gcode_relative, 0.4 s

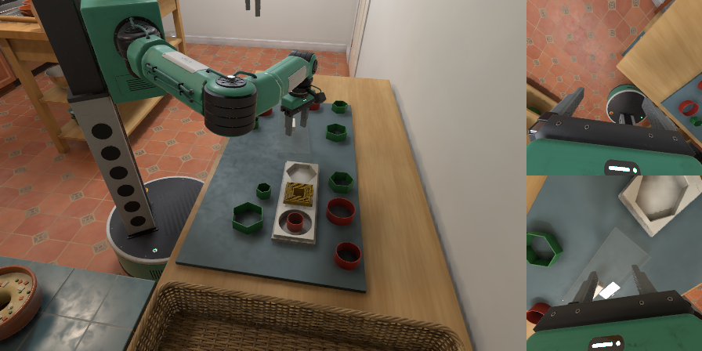R 479 -401 894, 0 0 -100, -92 -38 1, 64. L 602 293 1080, 0 0 -100, 0 -100 0, 110. Base. Camera 42 -1161 1448, 29 69 -66, 92 -39 0

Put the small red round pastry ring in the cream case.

T1 G91 G1 X43.9 Y86.4 Z0.2
T2 G91 G1 X0.1 Y0.3 Z-0.1
